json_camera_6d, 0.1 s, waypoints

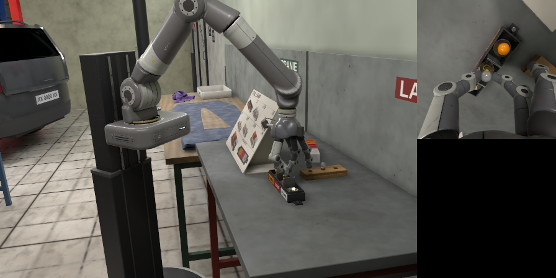R 263 96 1242, 2 97 25, 78 -18 61, 20, tips 0 -23 176, 30 94 176, 0 21 177, -30 94 176. Base. Camera 533, -6 -96 -28
{"arm": {"position": [0.263, 0.096, 1.242], "rotation": [-0.631, -0.180, 0.755, 0.776, -0.175, 0.606], "gripper": 0.020, "thumb": [0.000, -0.023, 0.176], "index": [0.030, 0.094, 0.176], "middle": [0.000, 0.021, 0.177], "ring": [-0.030, 0.094, 0.176]}, "base": [0.000, 0.000, 0.000]}

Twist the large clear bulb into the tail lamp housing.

{"arm": {"position": [0.263, 0.107, 1.245], "rotation": [-0.630, -0.181, 0.755, 0.776, -0.175, 0.606], "gripper": 0.006, "thumb": [0.000, -0.013, 0.172], "index": [0.030, 0.094, 0.176], "middle": [0.000, 0.006, 0.173], "ring": [-0.030, 0.094, 0.176]}, "base": [0.000, 0.000, 0.001]}
